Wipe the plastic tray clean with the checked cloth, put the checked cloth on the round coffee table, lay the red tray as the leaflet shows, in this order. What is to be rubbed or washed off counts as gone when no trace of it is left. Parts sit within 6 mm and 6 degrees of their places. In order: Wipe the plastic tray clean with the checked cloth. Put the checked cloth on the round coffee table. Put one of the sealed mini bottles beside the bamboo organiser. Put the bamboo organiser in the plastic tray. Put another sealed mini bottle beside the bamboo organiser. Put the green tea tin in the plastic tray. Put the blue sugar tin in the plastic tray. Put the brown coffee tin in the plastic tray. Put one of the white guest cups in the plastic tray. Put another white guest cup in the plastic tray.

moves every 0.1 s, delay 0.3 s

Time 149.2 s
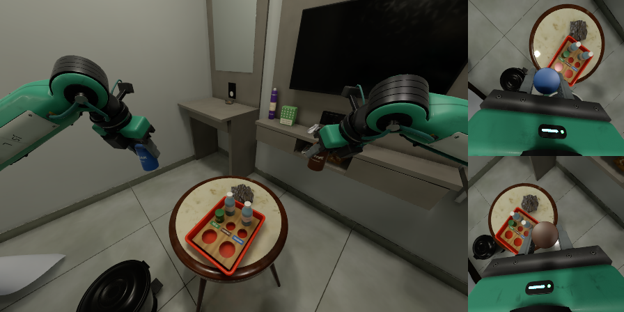C532 R560558349489579560598500518043e647546282 L437559348507591542598500483043e359553293 E500532

hold
hold
hold
hold
hold
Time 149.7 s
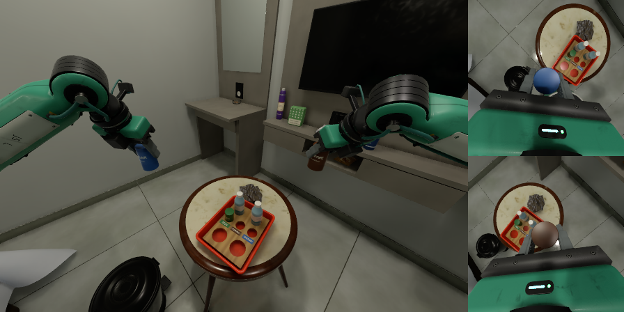C532 R560559349489579560598500518043e647546283 L437559348507591542598500483043e358553293 E500532

R497504500
R493511501
R487521503
R482530505
R477537506500501500500
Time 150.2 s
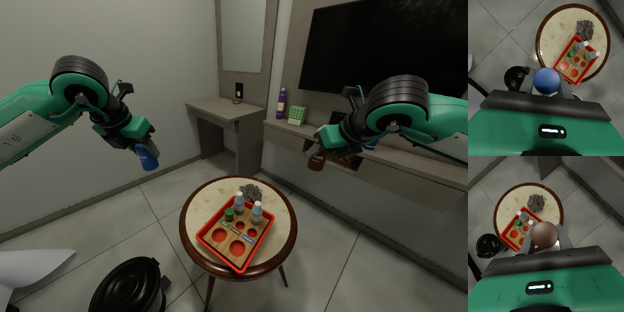C532 R559559349489579560598500518043e646547283 L437559348507591542598500483043e358553293 E500532

R475540506
R474541506e486513522
R475542506e484514522
R475542506500501500500e483515523
R475542506
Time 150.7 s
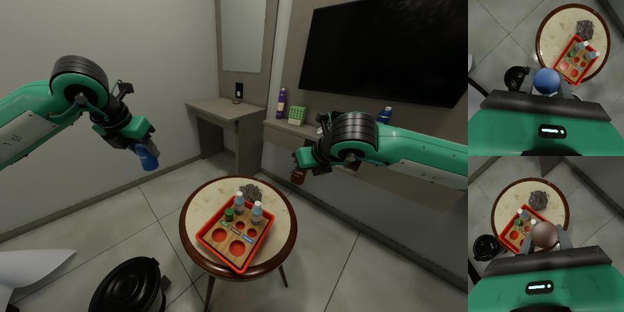C532 R549577353490579560599500517043e641552292 L437559348507591542599500483043e358553293 E500532

R475541506
R475541506
R474542506501501501500e478522520
R475542507e476522519
R475541507e474522518
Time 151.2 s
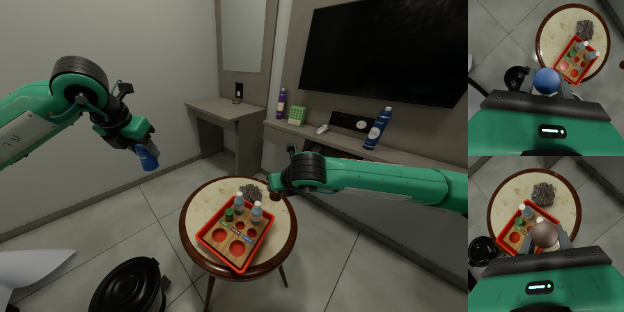C532 R535600357491579560599500516043e631561304 L437559347507591542599500483043e358553293 E500532

R475542507500501500500
R475541506
R475542506
R476541508
R477541509e473523509
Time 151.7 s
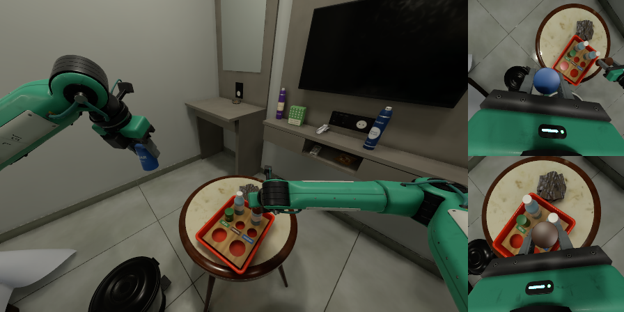C532 R521624361491579561599500514043e617573314 L437559347507591542599500483043e358553293 E500532

R481538511500501500500e476520507
R486533512e480520504
R492524510e487514502
R496514507e493507501
R499505503
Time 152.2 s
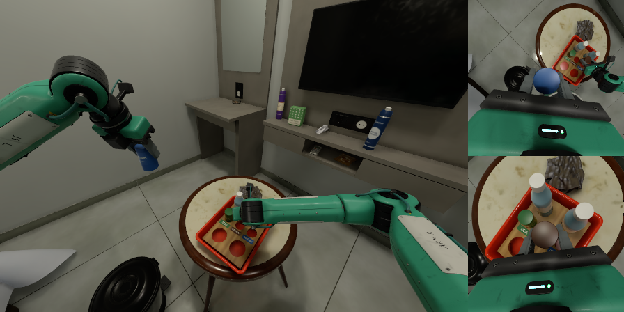C532 R508647366492579560599500513043e603587320 L437559347507591542599500483043e358553292 E500532

hold
hold
R501503499
R501508500500501500500
R501510500
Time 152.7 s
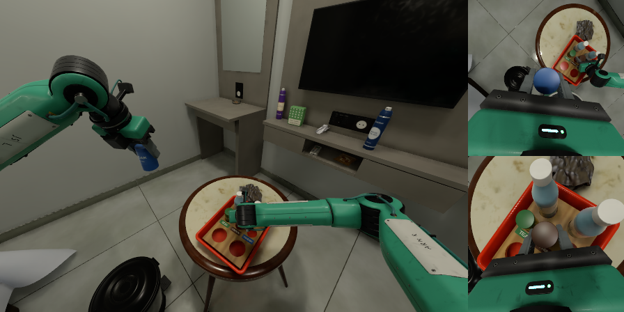C532 R506655370492579560599500513043e599591320 L437559347507591542598500483043e358553292 E500532

R501510500
R501509499
R500507499
R500504500
hold
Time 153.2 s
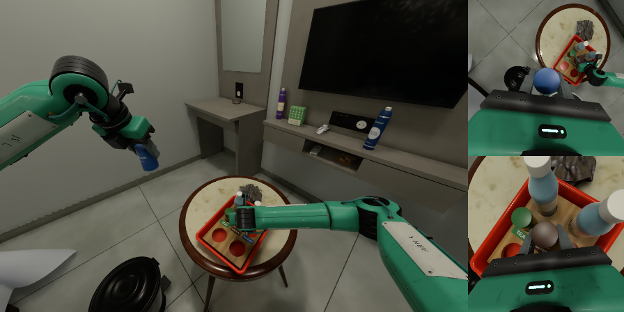C532 R506660370493579560599500512043e599594320 L437559347507591542598500483043e358553292 E500532

hold
hold
R501502499
R501506499
R500508499
R500508499501500501514
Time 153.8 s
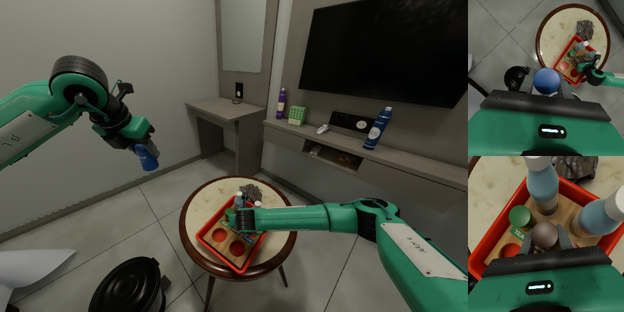C532 R506662370493579560599500512043e598595319 L437559347507591542598500483043e358553292 E500532

hold
R501501500500500500500
hold
R500498498 L501500499
R501494494 L505503499
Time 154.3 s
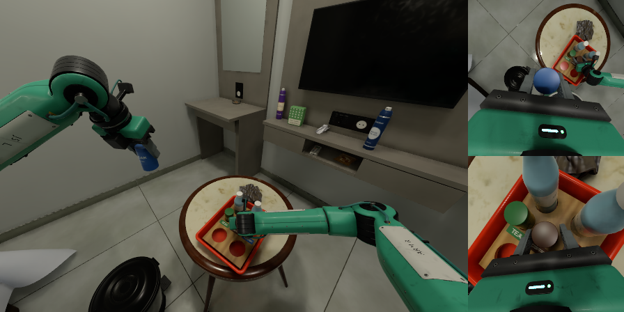C532 R506665370492579561599500512057e598597319 L437559347507591542598500483043e358553292 E500532

R502489490e504493501 L510508500
R504482484 L518517502
R505475479500499500503 L525525503
R510468481500498500500 L531531503
R517461485500498500500 L534534503
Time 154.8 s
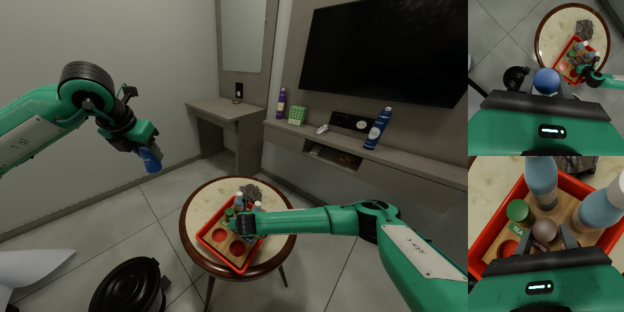C532 R506662367492579561599500512057e599596319 L440562348507591542599500483043e359554294 E500532

R521456488499497500500e527470495 L535536503
R523454490499496499503 L535536504
R524452491499495499500 L535535504500499499500
R524452490499495500500 L534535503
R524452490499495500500e531469483 L534535503
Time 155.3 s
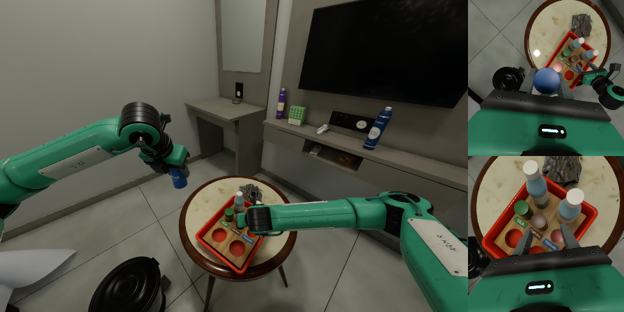C532 R514642358490579560599500517063e609586317 L457581350507591542599501483043e368560304 E500532

R524452490499496500504e528468482 L534535504
R524452491499496500500 L535535504
R524452491499495500500 L535536503
R524452490499495500500 L534535504
R524452490499496499504 L534535504
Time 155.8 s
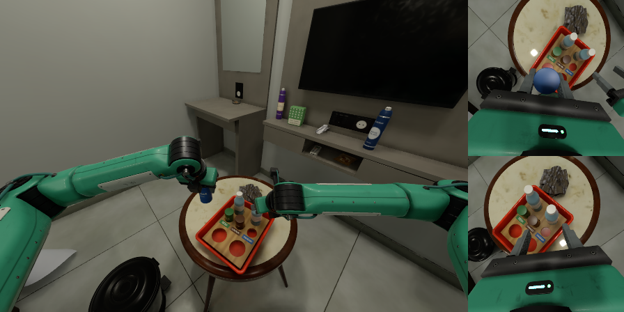C532 R527617353485580558597500525067e626569309 L475601353506591541599500484043e381570314 E500532

R523452490499496499500e522476474 L534536504501499499500e531517511
R523452490499495500500 L533535504
R523452490499496500500 L533535503
R523453491499496500504 L534535503
R522456492499496499500 L534535504
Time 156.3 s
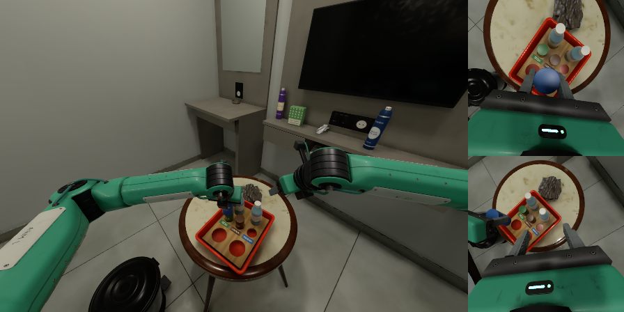C532 R540591348480581555594500534071e639556295 L494622356506591542599500485043e398580322 E500532

R519460492500496499500 L533535504
R514471493500497500500e506492486 L530533504500499499500
R508482496e504494491 L525529503
R503491498 L517521503
L510512502500500500500
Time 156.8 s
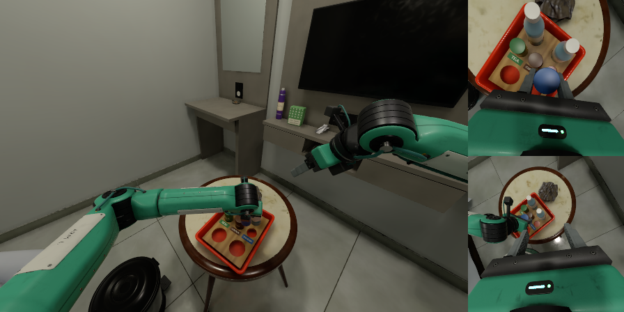C532 R552567343476581553591500541075e647549282 L512642358506591542599501485043e415591325 E500532

L504504500
L501500499
hold
hold
L499499500
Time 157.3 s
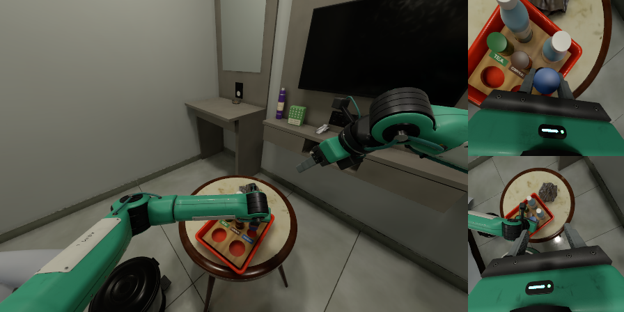C532 R554564342476582552591500542075e648547279 L519650360506591542599500485043e424596325 E500532

hold
R498499499
L499499500
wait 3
L497504499
L494510499500499499500
L495517499
